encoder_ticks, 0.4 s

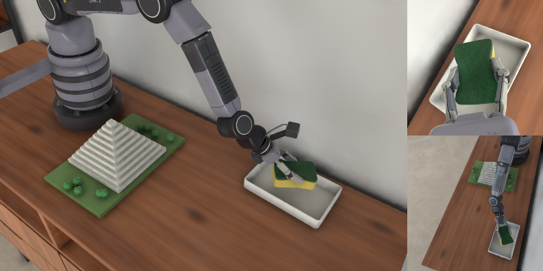R joints 2 70 77 102 28 46, 642 69 921, 58 44 -68, 61 -79 1, 48. Camera 803 -513 1530, -43 61 -67, 81 59 1
2071,2844,2923,3208,2369,2577,48

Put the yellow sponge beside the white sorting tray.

2067,2846,2917,3199,2374,2582,47
